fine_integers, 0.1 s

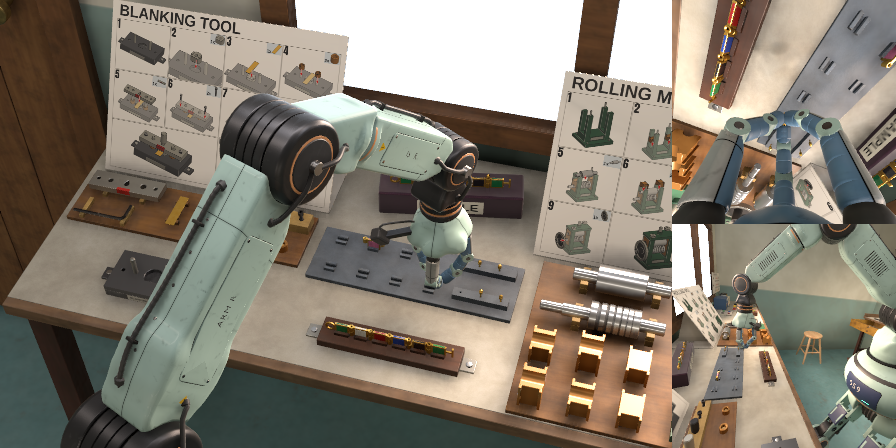R 462 -290 875, 0 0 -100, 99 -14 0, 1, tips 0 -7 146, 7 4 146, -9 5 146. Camera -641 -396 2171, 67 16 -73, 18 -98 -5
46161,-28955,87543,-23693,-20629,-84,62,0,-736,14576,674,356,14573,-874,476,14602

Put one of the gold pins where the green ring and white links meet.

43291,-24566,87700,-23667,-20589,-66,0,0,43,14205,-489,-164,13842,232,-163,13919
